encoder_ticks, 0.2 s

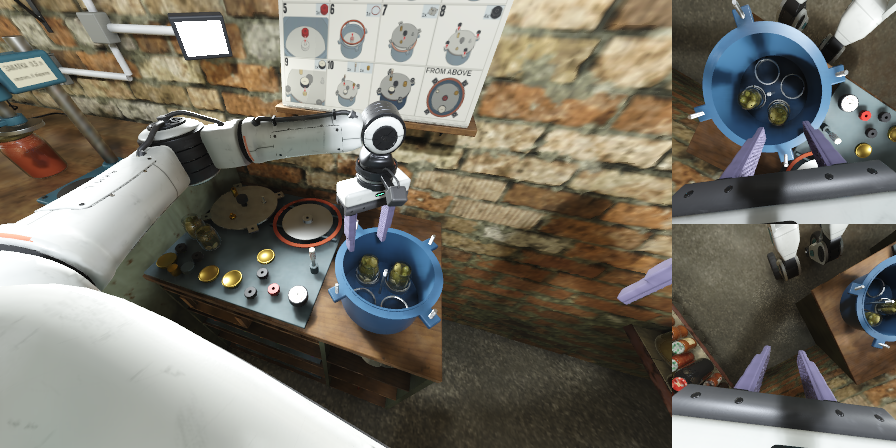R joints 111 60 -93 107 -75 101 -101, 421 -292 286, 0 0 -100, 51 86 0, 50. L joints 85 29 -82 95 86 -95 111, 476 111 166, 0 -1 -100, -73 69 -1, 69. Torso joints 316. Base. Head 25 46. Camera 143 33 566, 63 29 -72, 42 -91 0
3312,2726,989,3267,1191,3200,901,50,3010,2381,1115,3124,3022,966,3317,69,316,0,0,2048,2332,2572

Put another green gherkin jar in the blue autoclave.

3312,2725,989,3266,1191,3200,902,50,3027,2480,1147,3184,3054,927,3289,76,316,0,0,2048,2332,2572
